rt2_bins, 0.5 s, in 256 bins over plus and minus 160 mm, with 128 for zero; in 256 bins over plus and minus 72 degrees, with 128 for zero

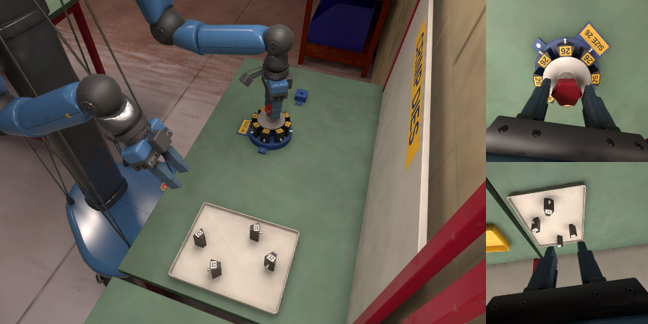R 459 -138 214, 52 10 -85, -20 98 0, 34. L 506 255 108, 0 0 -100, -64 77 0, 50. Camera 788 -462 800, -30 56 -78, 88 47 0

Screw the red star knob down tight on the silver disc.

0 128 128 128 128 128 128 164 128 127 128 128 128 230 120
